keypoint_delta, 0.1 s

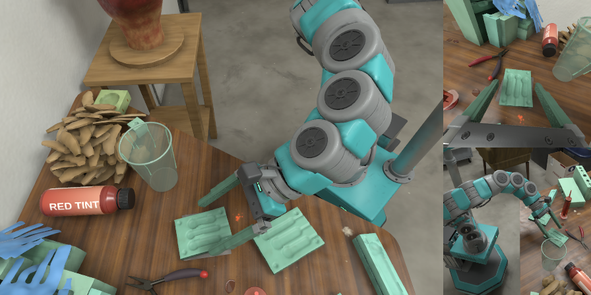R -58 478 178, -76 62 -19, -25 0 97, 80. Camera 1258, -6 81 58, 100 8 0

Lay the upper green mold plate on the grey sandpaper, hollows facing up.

R514471504500499501500499501
